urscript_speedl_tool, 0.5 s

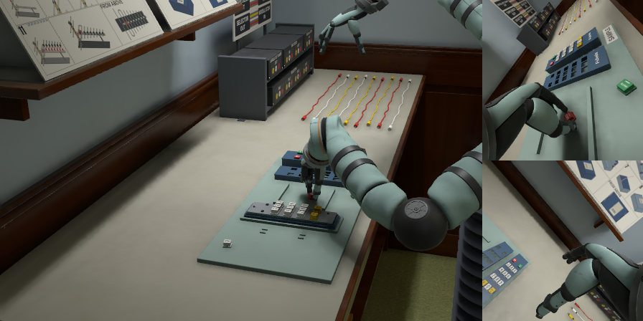R 243 335 1575, 0 100 0, -96 0 30, 81, tips 13 -10 103, 18 89 104, 3 90 105. L 149 604 1326, -1 100 4, 29 4 -96, 11, tips 13 -23 105, 13 -56 105, 5 -37 62. Base. Camera 1429, -1 37 93, 100 2 0

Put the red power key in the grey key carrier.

speedl(in_tool([0.000, 0.000, 0.000, 0.00, 0.00, 0.00]), a=5) # right
rq_move(0) # right
set_thumb([0.000, 0.000, 0.000]) # right
set_index([0.000, 0.000, 0.000]) # right
set_middle([0.000, 0.000, 0.000]) # right
speedl(in_tool([0.000, -0.001, 0.001, 0.00, 0.00, 0.00]), a=5) # left
rq_move(246) # left
set_thumb([0.000, -0.011, 0.000]) # left
set_index([0.000, 0.010, 0.000]) # left
set_middle([0.000, 0.000, 0.000]) # left
set_base([0.000, 0.000, 0.000])
